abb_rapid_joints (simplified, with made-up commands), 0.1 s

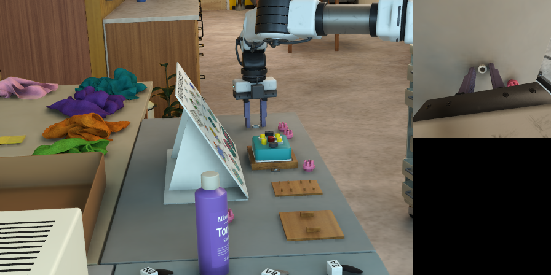R joints 32 92 108 74 83 73 -9, 469 -564 13, 0 0 -100, -99 10 0, 30. Torso joints 576. Base. Camera 1008 1079 497, -23 -93 -29, -97 25 -4
MoveAbsJ [32.1,92.2,107.5,74.5,82.8,73.5,-9.1], v10, fine, tool0;
g_MoveTo 30.5;
Set_torso [576.0];
Set_base [0.0,0.0,0.0];

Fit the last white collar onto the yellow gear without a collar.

MoveAbsJ [32.0,92.1,107.5,74.5,82.8,73.4,-9.1], v10, fine, tool0;
g_MoveTo 13.5;
Set_base [0.0,0.1,0.0];
